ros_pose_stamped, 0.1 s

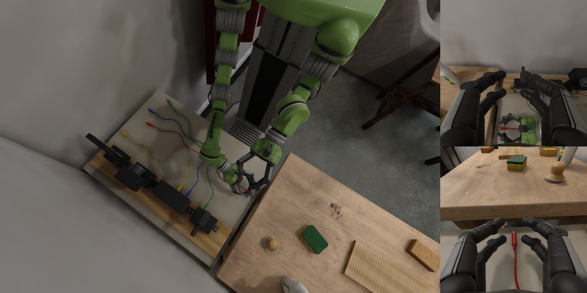R 548 236 55, 3 88 -48, 100 -3 0, 27, tips 18 -21 147, 18 22 147, -18 21 147, -18 -21 147. L 604 199 347, 87 0 -50, 0 -100 0, 26, tips 18 21 146, 18 -21 147, -18 -21 147, -18 21 147. Base. Camera 774 184 1007, -31 -17 -93, -56 83 4
right_pose: {position: {x: 0.5480, y: 0.2358, z: 0.0549}, orientation: {x: -0.619, y: -0.599, z: -0.367, w: 0.352}}
right_gripper: {position: 0.0270}
right_thumb: {thumb_x: 0.0184, thumb_y: -0.0215, thumb_z: 0.1466}
right_index: {index_x: 0.0184, index_y: 0.0215, index_z: 0.1467}
right_middle: {middle_x: -0.0184, middle_y: 0.0214, middle_z: 0.1468}
right_ring: {ring_x: -0.0184, ring_y: -0.0212, ring_z: 0.1468}
left_pose: {position: {x: 0.6040, y: 0.1995, z: 0.3474}, orientation: {x: 0.866, y: 0.000, z: 0.499, w: 0.001}}
left_gripper: {position: 0.0256}
left_thumb: {thumb_x: 0.0184, thumb_y: 0.0208, thumb_z: 0.1464}
left_index: {index_x: 0.0184, index_y: -0.0208, index_z: 0.1467}
left_middle: {middle_x: -0.0184, middle_y: -0.0208, middle_z: 0.1467}
left_ring: {ring_x: -0.0184, ring_y: 0.0209, ring_z: 0.1467}
base: {forward: 0.0000, left: 0.0000, turn_left: 0.000}

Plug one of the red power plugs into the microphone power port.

right_pose: {position: {x: 0.5455, y: 0.2375, z: 0.0489}, orientation: {x: -0.616, y: -0.602, z: -0.364, w: 0.354}}
right_gripper: {position: 0.0269}
right_middle: {middle_x: -0.0184, middle_y: 0.0217, middle_z: 0.1466}
right_ring: {ring_x: -0.0184, ring_y: -0.0217, ring_z: 0.1467}
left_pose: {position: {x: 0.6040, y: 0.1994, z: 0.3475}, orientation: {x: 0.866, y: 0.000, z: 0.499, w: 0.001}}
left_gripper: {position: 0.0259}
left_thumb: {thumb_x: 0.0184, thumb_y: 0.0209, thumb_z: 0.1465}
left_index: {index_x: 0.0184, index_y: -0.0211, index_z: 0.1468}
left_middle: {middle_x: -0.0184, middle_y: -0.0211, middle_z: 0.1468}
left_ring: {ring_x: -0.0184, ring_y: 0.0211, ring_z: 0.1468}
base: {forward: 0.0000, left: -0.0001, turn_left: 0.000}
